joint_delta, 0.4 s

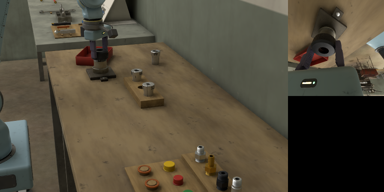R joints -23 12 5 112 -19 65 -124, 429 186 83, 0 0 -100, -71 -70 0, 57. Torso joints 386. Camera 202 -1179 489, 26 89 -38, 96 -28 -1

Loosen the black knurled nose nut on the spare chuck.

R566519558475474513117490
